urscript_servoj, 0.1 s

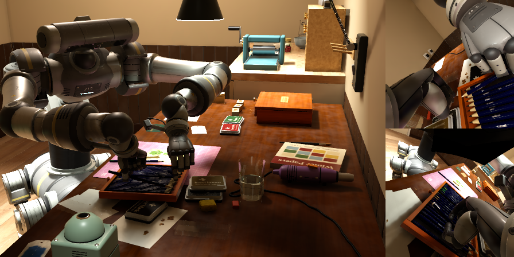R joints 130 20 -78 59 117 -100 -96, 762 -58 58, -2 1 -100, -75 66 2, 0, tips 15 30 90, 16 46 91, 5 38 54, -8 35 49, -18 35 44. L joints 138 36 -96 98 49 -49 59, 838 40 70, 20 -11 -97, -91 36 -22, 0, tips 18 -37 68, 14 -41 105, 5 -37 62, -8 -34 56, -19 -32 50. Torso joints 41. Camera 1783 -490 545, -81 50 -30, 53 85 -1
servoj([2.2664, 0.3450, -1.3543, 1.0305, 2.0346, -1.7500, -1.6742]) # right
rq_move(255) # right
set_thumb([0.015, 0.030, 0.090]) # right
set_index([0.016, 0.046, 0.091]) # right
set_middle([0.005, 0.038, 0.054]) # right
set_ring([-0.008, 0.035, 0.049]) # right
set_little([-0.018, 0.035, 0.044]) # right
servoj([2.4065, 0.6215, -1.6719, 1.7191, 0.8549, -0.8609, 1.0301]) # left
rq_move(255) # left
set_thumb([0.018, -0.037, 0.068]) # left
set_index([0.014, -0.041, 0.105]) # left
set_middle([0.005, -0.037, 0.062]) # left
set_ring([-0.008, -0.034, 0.056]) # left
set_little([-0.019, -0.032, 0.050]) # left
set_torso([0.041])

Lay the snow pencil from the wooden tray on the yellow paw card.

servoj([2.2434, 0.3925, -1.3278, 1.2297, 2.0372, -1.6662, -1.5286]) # right
set_thumb([0.015, 0.033, 0.089]) # right
set_index([0.017, 0.042, 0.090]) # right
set_middle([0.005, 0.037, 0.054]) # right
set_little([-0.018, 0.035, 0.043]) # right
servoj([2.4335, 0.6802, -1.6668, 1.7476, 0.9577, -0.9144, 0.9832]) # left
set_thumb([0.017, -0.037, 0.068]) # left
set_little([-0.018, -0.033, 0.051]) # left
